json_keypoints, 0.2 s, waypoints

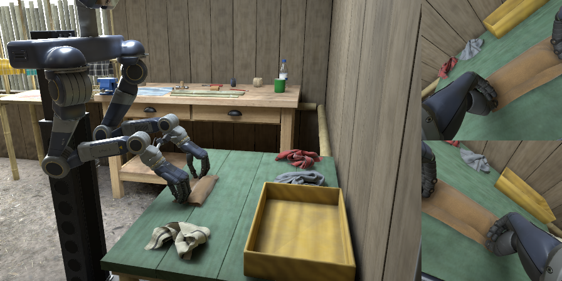R 365 -86 15, 5 7 -100, 100 -1 5, 4, tips 15 38 124, 21 57 125, 4 57 125, -13 57 122, -28 59 110. L 371 105 15, 5 -7 -100, -100 0 -5, 4, tips 15 -38 124, 21 -57 126, 4 -57 125, -13 -57 122, -28 -60 109. Base. Camera 776 -1149 580, -26 92 -30, 97 26 -2
{"right": {"points": [358.8, -94.4, 134.8, 352.7, -85.5, 14.7, 377.0, -85.6, 15.9], "thumb": [15.3, 37.6, 124.0], "index": [21.0, 57.1, 124.9], "middle": [3.8, 56.6, 125.1], "ring": [-12.9, 57.0, 121.7], "little": [-27.9, 58.9, 109.5]}, "left": {"points": [365.5, 113.5, 135.0, 359.1, 105.4, 14.8, 383.5, 105.5, 16.0], "thumb": [14.9, -37.5, 124.2], "index": [20.8, -57.0, 125.6], "middle": [4.3, -56.8, 125.0], "ring": [-12.7, -56.9, 121.9], "little": [-28.0, -59.6, 109.4]}, "base": [0.0, 0.0, 0.000]}

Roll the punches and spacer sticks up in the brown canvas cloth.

{"right": {"points": [359.2, -94.3, 132.0, 351.8, -85.5, 11.8, 378.0, -85.7, 13.0], "thumb": [14.4, 35.8, 124.3], "index": [21.0, 57.2, 125.0], "middle": [3.9, 56.4, 125.5], "ring": [-12.8, 57.1, 121.7], "little": [-27.8, 59.0, 109.5]}, "left": {"points": [366.0, 113.5, 132.1, 358.9, 105.5, 11.9, 384.0, 105.6, 13.0], "thumb": [15.3, -37.0, 124.8], "index": [20.8, -57.2, 125.6], "middle": [4.5, -57.4, 124.7], "ring": [-12.7, -57.0, 121.9], "little": [-27.9, -59.7, 109.4]}, "base": [-0.1, -0.1, 0.000]}
